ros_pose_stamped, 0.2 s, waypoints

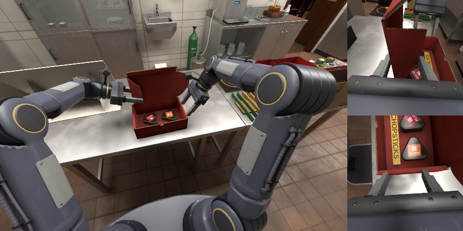R 490 -185 85, -1 51 -86, 100 2 0, 70. L 568 19 132, 1 -93 -38, -100 -2 1, 56. Base. Camera 49 -19 548, 65 -16 -74, -23 -97 0
right_pose: {position: {x: 0.4901, y: -0.1850, z: 0.0845}, orientation: {x: -0.673, y: -0.690, z: -0.187, w: 0.189}}
right_gripper: {position: 0.0697}
left_pose: {position: {x: 0.5677, y: 0.0192, z: 0.1322}, orientation: {x: 0.595, y: -0.578, z: 0.394, w: 0.395}}
left_gripper: {position: 0.0562}
base: {forward: 0.0000, left: 0.0000, turn_left: 0.000}

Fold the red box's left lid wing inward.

right_pose: {position: {x: 0.4895, y: -0.1847, z: 0.0791}, orientation: {x: -0.676, y: -0.690, z: -0.181, w: 0.187}}
right_gripper: {position: 0.0700}
left_pose: {position: {x: 0.5685, y: 0.0193, z: 0.1321}, orientation: {x: 0.596, y: -0.578, z: 0.394, w: 0.395}}
left_gripper: {position: 0.0561}
base: {forward: 0.0000, left: -0.0001, turn_left: 0.000}
